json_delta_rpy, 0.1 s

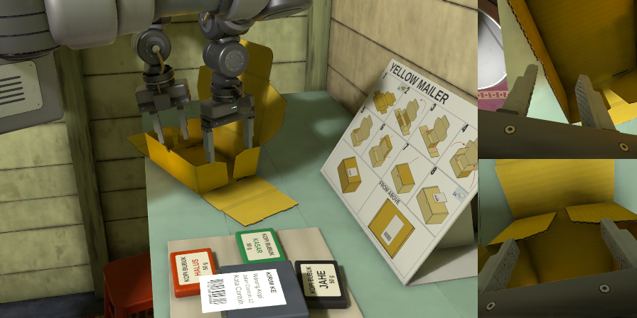R 506 -87 88, 2 0 -100, -100 1 -2, 93. L 431 22 107, 12 -10 -99, 80 -58 16, 44. Base. Camera -114 -911 571, 55 71 -44, 78 -62 -1

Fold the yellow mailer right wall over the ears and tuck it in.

{"right": {"grip": 0.85}, "left": {"position": {"x": 3.0, "y": 8.8, "z": 2.1}, "rotation": {"roll": 1.5, "pitch": -1.2, "yaw": -3.5}}}
